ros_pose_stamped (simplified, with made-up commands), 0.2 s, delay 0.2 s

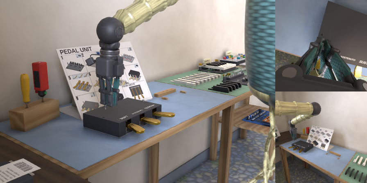R 627 87 126, 5 0 -100, 6 -100 0, 8. Camera -124 826 432, 62 -74 -26, -76 -65 0
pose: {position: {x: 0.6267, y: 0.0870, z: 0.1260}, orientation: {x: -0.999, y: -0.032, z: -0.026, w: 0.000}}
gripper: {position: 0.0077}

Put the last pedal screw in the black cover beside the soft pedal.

pose: {position: {x: 0.6262, y: 0.0908, z: 0.1126}, orientation: {x: -0.999, y: -0.032, z: -0.023, w: 0.003}}
gripper: {position: 0.0000}
